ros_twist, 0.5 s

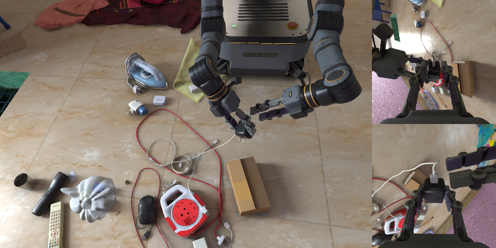R 650 -54 239, 25 55 -80, 35 72 60, 45. L 610 -9 276, -7 -74 -67, -7 67 -74, 34. Camera 1070 -85 915, -52 -19 -83, -17 98 -12

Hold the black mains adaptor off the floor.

right_twist: {linear: {x: -0.009, y: -0.023, z: -0.081}, angular: {x: -0.16, y: -0.25, z: 0.87}}
right_gripper: {position: 0.036}
left_twist: {linear: {x: -0.016, y: 0.152, z: 0.055}, angular: {x: 0.00, y: 0.00, z: 0.00}}
left_gripper: {position: 0.034}
